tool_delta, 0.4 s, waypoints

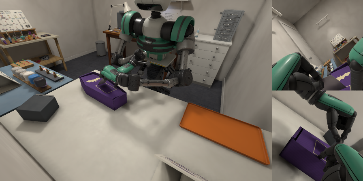R -79 428 641, -25 94 -23, -68 -34 -65, 67, tips 15 -12 123, 15 96 126, 6 44 74, -10 41 66, -21 39 59. L -164 351 591, -59 69 42, 55 72 -42, 0, tips 15 -42 124, 17 -51 125, 6 -45 63, -10 -43 56, -22 -42 51. Base. Camera 1272, 2 59 81, 100 -3 0

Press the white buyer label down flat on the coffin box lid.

R500501499500500500503t500500501i500509497m500500500r500500499l500500499 L500500501501500500500t504484494i503517493m500500500r500500500l500500500 B500500500
